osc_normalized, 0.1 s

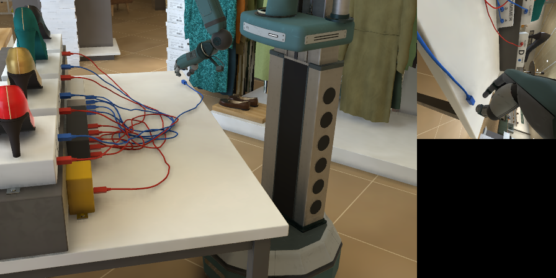R 208 -339 44, -25 -64 -73, 93 -36 0, 11, tips 15 29 124, 15 65 126, 6 44 74. Base. Camera 1215 1303 628, -52 -75 -41, -83 56 2

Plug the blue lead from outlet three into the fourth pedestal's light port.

[-0.004, 0.002, -0.026, 0.019, 0.016, 0.007, 0.78, 0.000, 0.000, 0.000, 0.000, 0.000, 0.000, 0.000, 0.000, 0.000, 0.000, 0.000, 0.000]
